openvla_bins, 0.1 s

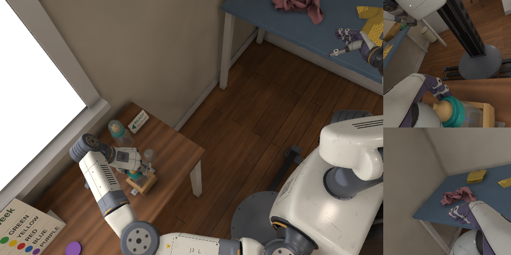R 531 -315 1012, -77 -11 63, 43 -82 37, 96, tips 15 -12 123, 21 106 124, 4 106 125, -13 107 122, -28 104 102. L -203 157 982, 4 42 91, -100 2 4, 55, tips 16 -12 125, 24 -82 126, 6 -83 126, -10 -42 56, -22 -42 51. Base. Camera 1083, -5 -44 -90

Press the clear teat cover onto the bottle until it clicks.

128 128 128 128 128 128 255 128 128 128 128 128 128 128 128 128 128 128 128 128 128 128 128 128 128 128 128 128 156 128 127 128 128 129 128 128 128 128 128 130 129 127 128 127 128 128 128
